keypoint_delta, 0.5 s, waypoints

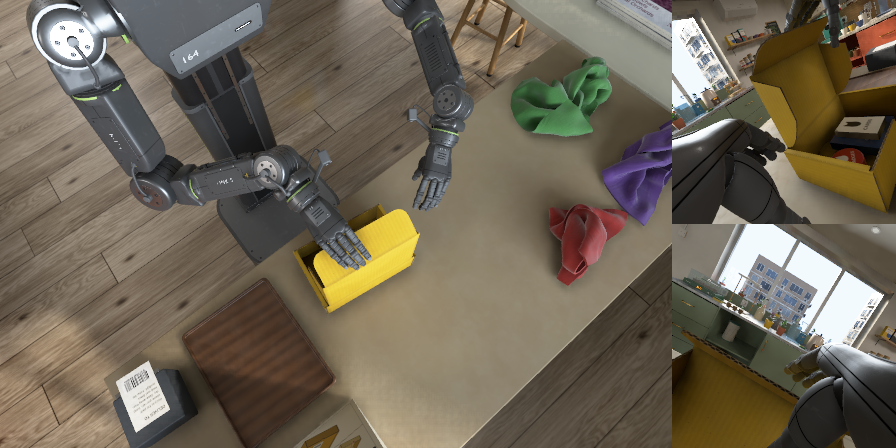R -8 710 254, 47 84 -27, 43 -48 -76, 81, tips 12 -11 103, 18 89 104, 3 90 105, -11 90 102, -23 88 86. L 140 818 418, -31 91 -28, 4 31 95, 80, tips 13 7 104, 18 -86 105, 4 -86 105, -10 -87 102, -23 -85 87. Base. Camera 944, -5 92 38, 100 6 0

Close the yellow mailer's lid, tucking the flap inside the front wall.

R520499483482500532488527522t500500500i500500500m500501500r500500500l500499500 L500500500500499496500503504t500500500i500500500m500500500r500500500l500500500 B500500500
